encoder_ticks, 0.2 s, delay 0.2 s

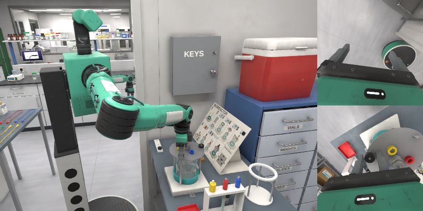R joints 96 97 -117 126 -103 74 -117, 355 -483 206, 0 0 -100, 54 84 0, 35. L joints 7 64 -8 86 64 -88 0, 482 627 130, 0 0 -100, 0 -100 0, 110. Torso joints 825. Base. Camera -71 -1137 736, 41 84 -35, 90 -44 -2
3145,3152,716,3482,873,2889,722,35,2125,2775,1962,3028,2778,1044,2046,110,825,0,0,2048

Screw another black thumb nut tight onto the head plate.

3158,3151,703,3480,874,2892,1109,15,2125,2775,1961,3028,2778,1044,2046,110,825,0,0,2048
